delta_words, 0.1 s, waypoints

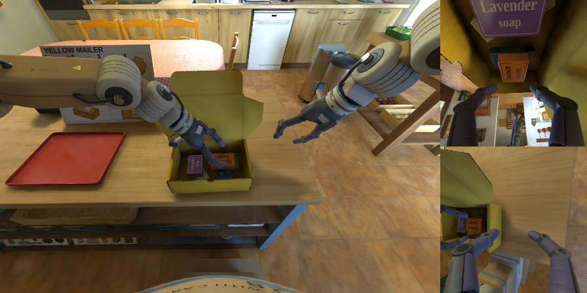R 194 336 333, -35 91 24, 94 35 3, 50, tips 0 -34 146, 0 33 147. L 6 386 317, 63 78 4, -5 -1 100, 57, tips 0 37 146, 0 -37 146. Base. Head 0 48. Camera 481, 0 75 67, 100 0 0

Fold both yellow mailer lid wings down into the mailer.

R left 3 up 14 away 21 tipnear 13 cw 21 tipleft 11 close 18t500508499i500492499 L left 58 up 38 near 5 tipnear 4 ccw 4 tipright 2 close 29t500483500i500515500 B500500500 E499498
